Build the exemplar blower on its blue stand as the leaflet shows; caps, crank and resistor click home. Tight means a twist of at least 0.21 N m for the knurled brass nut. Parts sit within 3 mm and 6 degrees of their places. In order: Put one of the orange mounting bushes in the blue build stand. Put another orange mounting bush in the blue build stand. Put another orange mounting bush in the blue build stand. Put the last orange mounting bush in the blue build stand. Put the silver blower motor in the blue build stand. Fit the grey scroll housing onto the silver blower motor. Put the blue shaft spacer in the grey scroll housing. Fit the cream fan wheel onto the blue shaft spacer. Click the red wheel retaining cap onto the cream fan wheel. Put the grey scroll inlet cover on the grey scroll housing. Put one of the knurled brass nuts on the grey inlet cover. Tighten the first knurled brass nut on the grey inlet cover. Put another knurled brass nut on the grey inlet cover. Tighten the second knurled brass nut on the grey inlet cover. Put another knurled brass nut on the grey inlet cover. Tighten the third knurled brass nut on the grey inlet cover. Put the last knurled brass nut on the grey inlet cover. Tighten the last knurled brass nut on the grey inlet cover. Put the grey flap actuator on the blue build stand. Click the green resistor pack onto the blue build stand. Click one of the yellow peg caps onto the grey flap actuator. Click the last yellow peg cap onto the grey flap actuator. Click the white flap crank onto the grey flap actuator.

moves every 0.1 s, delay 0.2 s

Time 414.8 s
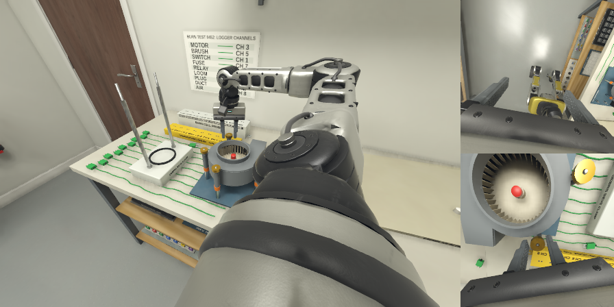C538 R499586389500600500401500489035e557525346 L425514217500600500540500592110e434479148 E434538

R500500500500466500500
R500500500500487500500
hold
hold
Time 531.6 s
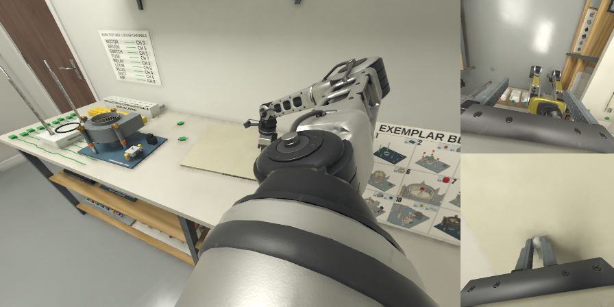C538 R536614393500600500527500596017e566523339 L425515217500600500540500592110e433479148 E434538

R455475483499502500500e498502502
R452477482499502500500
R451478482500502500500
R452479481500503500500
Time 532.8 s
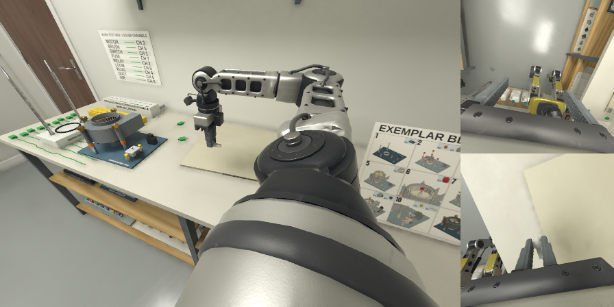C538 R481583371500600500535500594017e551529349 L425515217500600500540500592110e434479148 E434538

R488495495
hold
R500500500
hold
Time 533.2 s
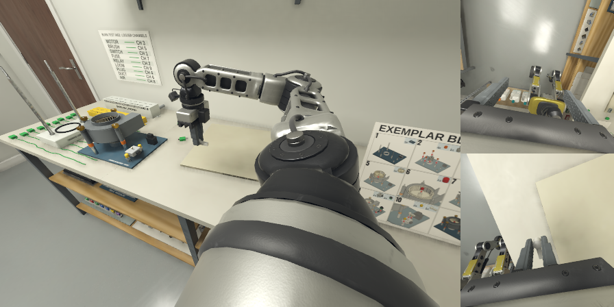C538 R473579368500600500537500593017e542533352 L425515217500600500540500592110e434479148 E434538

B501500500
R500500500 B506500500
B516500501
B528500502
B539500502
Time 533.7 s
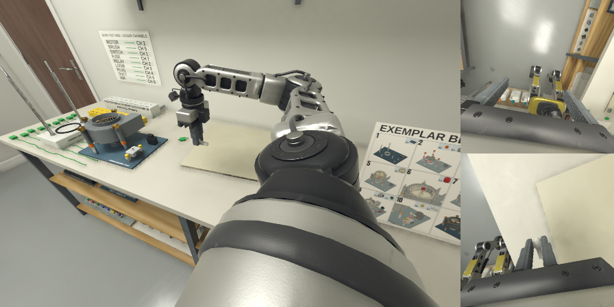C538 R473578368500600500537500593017e542533352 L425514217500600500540500592110e434479148 E434538

B548500502
B555500503
B561500504
B566500504
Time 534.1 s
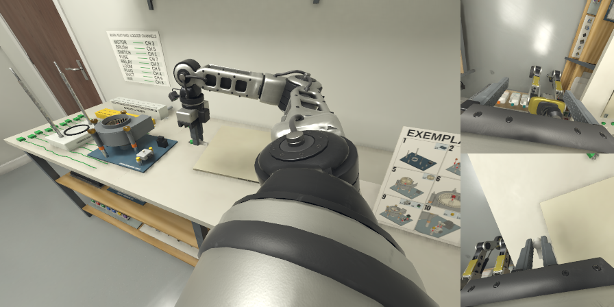C538 R473579368500600500537500593017e545533351 L425514217500600500540500592110e436479147 E434538

B568501504
B568501504
B566500503
B562500503
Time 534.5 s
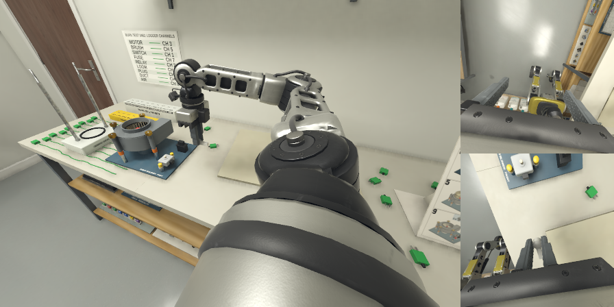C538 R473579368500600500537500593017e542533352 L425515217500600500540500592110e434479148 E434538

B556500503
B548500503
B539500502
B528500502
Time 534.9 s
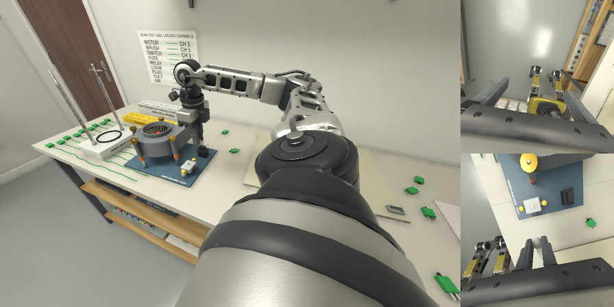C538 R473579368500600500537500593017e543533352 L425515217500600500540500592110e434479148 E434538

B517500501
B507500500
hold
hold
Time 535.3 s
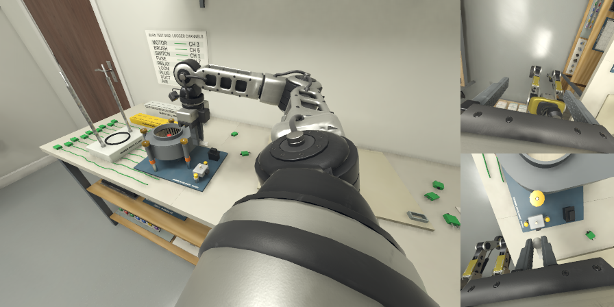C538 R473579368500600500537500593017e543533352 L425515217500600500540500592110e434479148 E434538

hold
hold
hold
hold
R500521499500501500500
